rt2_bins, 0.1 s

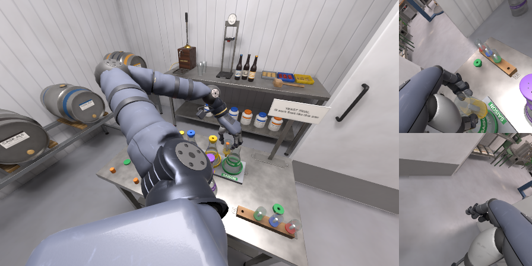R 516 -82 444, 0 0 -100, 100 0 0, 96, tips 15 -12 123, 21 106 124, 4 106 125, -13 107 122, -28 104 102. L 300 439 277, 0 -1 -100, -66 75 0, 30, tips 15 -23 124, 24 -68 125, 6 -69 125, -10 -43 56, -22 -41 51. Head 75 41. Camera 73 81 694, 20 73 -66, 96 -27 0

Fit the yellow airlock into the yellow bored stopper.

0 128 128 128 128 128 128 0 128 128 128 128 128 128 128 128 128 128 128 128 128 128 128 125 145 136 128 128 143 214 128 128 128 128 128 128 128 128 128 128 128 128 128 128 128 128 128
